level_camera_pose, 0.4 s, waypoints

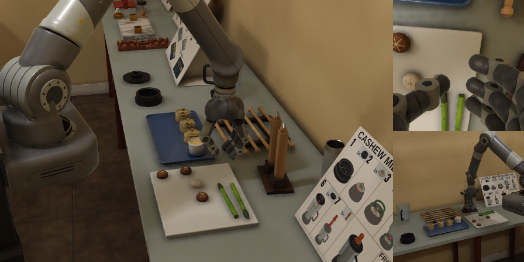R 81 767 1272, -1 100 0, 97 1 25, 20, tips 0 -23 176, 30 21 178, 0 20 178, -30 21 178. Base. Camera 1672, 0 49 87, 100 0 0
R520692568499600500597501525020t500500500i500500500m500500500r500500500 B500500500

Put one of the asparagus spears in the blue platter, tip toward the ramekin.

R532698533500600501598500522019i500500499r500500499
